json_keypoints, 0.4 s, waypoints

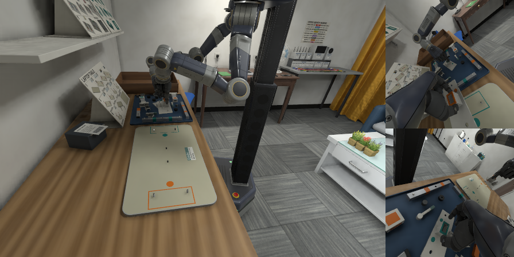R 500 -40 864, 0 0 -100, -61 79 0, 28, tips 15 17 124, 15 76 126, 6 43 74, -10 40 66, -22 39 59. L 400 273 983, 0 -1 -100, -31 95 0, 17, tips 16 -23 124, 16 -64 125, 6 -46 62, -10 -43 56, -22 -42 51. Base. Camera 221 1063 1298, 5 -86 -51, -99 -8 5
{"right": {"points": [499.3, -40.0, 983.7, 514.1, -58.9, 863.8, 484.9, -21.1, 863.7], "thumb": [15.0, 16.9, 124.0], "index": [14.9, 76.0, 125.5], "middle": [6.2, 43.3, 74.4], "ring": [-9.8, 40.2, 66.1], "little": [-21.5, 39.4, 59.4]}, "left": {"points": [400.5, 273.8, 1103.3, 394.3, 290.9, 983.3, 405.7, 255.4, 983.4], "thumb": [16.2, -22.5, 124.4], "index": [16.2, -64.0, 125.4], "middle": [6.4, -45.5, 62.5], "ring": [-9.8, -42.9, 56.2], "little": [-21.8, -41.5, 50.7]}, "base": [0.0, 0.0, 0.000]}

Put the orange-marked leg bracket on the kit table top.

{"right": {"points": [499.5, -40.0, 962.0, 512.6, -56.4, 842.0, 487.3, -23.5, 842.0], "thumb": [15.0, 21.4, 124.0], "index": [14.9, 71.0, 125.5], "middle": [6.1, 44.0, 74.5], "ring": [-9.9, 40.5, 65.3], "little": [-21.4, 39.4, 59.5]}, "left": {"points": [400.4, 273.7, 1103.5, 396.6, 283.5, 983.5, 403.4, 262.5, 983.6], "thumb": [17.9, -39.7, 120.3], "index": [18.2, -47.3, 120.1], "middle": [6.4, -45.2, 62.9], "ring": [-10.0, -42.3, 56.0], "little": [-21.4, -41.5, 50.6]}, "base": [-0.1, 0.0, 0.000]}
